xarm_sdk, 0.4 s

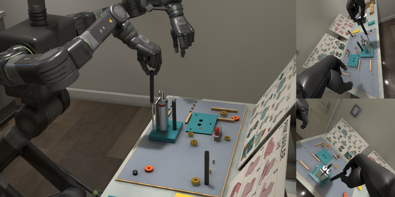R 461 -44 277, 3 1 -100, 98 19 3, 2, tips 16 36 124, 16 60 125, 7 45 63, -10 43 56, -22 42 51. L 482 242 244, 0 0 -100, -64 77 0, 24, tips 15 -19 124, 15 -74 126, 6 -43 74, -10 -40 66, -21 -39 60. Base. Camera 895 -1253 821, -31 84 -45, 94 32 -6
right.set_servo_cartesian([460.6, -44.2, 276.9, 178.3, 0.0, 101.1])
right.set_gripper_position(14)
right.move_thumb(16.1, 36.1, 123.6)
right.move_index(16.4, 60.3, 125.1)
right.move_middle(6.7, 44.9, 62.9)
right.move_ring(-9.9, 43.1, 55.7)
right.move_little(-21.9, 41.9, 50.7)
left.set_servo_cartesian([482.0, 242.1, 244.5, -179.9, -0.1, -140.3])
left.set_gripper_position(217)
left.move_thumb(15.4, -19.3, 124.5)
left.move_index(15.2, -74.4, 125.7)
left.move_middle(6.4, -43.1, 74.0)
left.move_ring(-9.8, -40.1, 66.1)
left.move_little(-21.1, -38.8, 59.8)
base.move(0.0, 0.0, 0.0)

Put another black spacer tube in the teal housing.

right.set_servo_cartesian([455.3, -45.2, 241.8, 175.7, 0.0, 101.1])
right.set_gripper_position(0)
right.move_thumb(17.3, 44.2, 120.9)
right.move_index(17.4, 51.9, 122.6)
right.move_middle(6.7, 45.0, 62.8)
right.move_ring(-10.0, 43.4, 55.6)
right.move_little(-21.5, 41.9, 50.6)
left.set_servo_cartesian([481.9, 242.0, 244.5, -179.9, -0.1, -140.3])
left.set_gripper_position(218)
left.move_thumb(15.5, -18.9, 124.5)
left.move_index(15.2, -74.2, 125.7)
left.move_middle(6.2, -43.2, 73.5)
left.move_ring(-9.9, -40.2, 65.8)
left.move_little(-20.8, -38.7, 59.9)
base.move(0.1, -0.1, 0.0)
